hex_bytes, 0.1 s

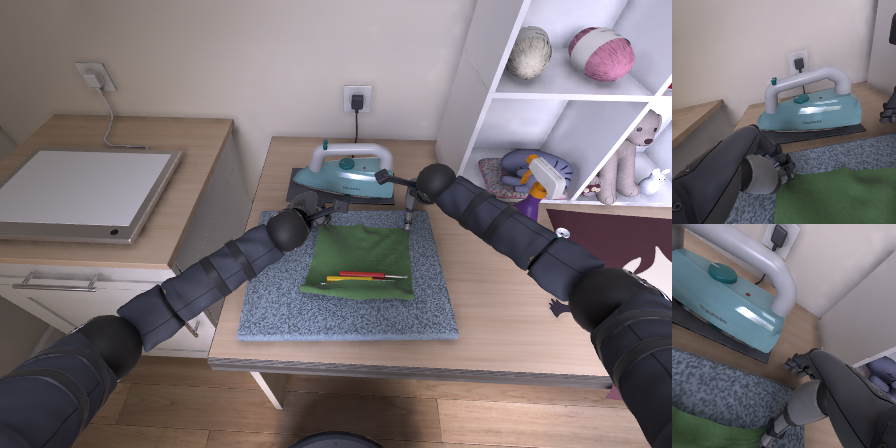R 187 606 547, -6 100 -1, 23 2 97, 95, tips 15 -8 123, 21 101 125, 4 101 125, -13 102 122, -28 100 105. L -26 586 505, 37 89 27, 24 19 -95, 0, tips 15 -41 125, 23 -52 126, 4 -48 125, -13 -47 122, -28 -49 109. Base. Head 0 50. Camera 1379, 0 77 64, 100 0 0

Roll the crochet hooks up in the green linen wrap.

8018277FD8197FE80104D7FF7D77F080080080080080080080080080080080080080C7DF80D8197FA80EFFF800800800800800800800800800800800800800800800800800800800800
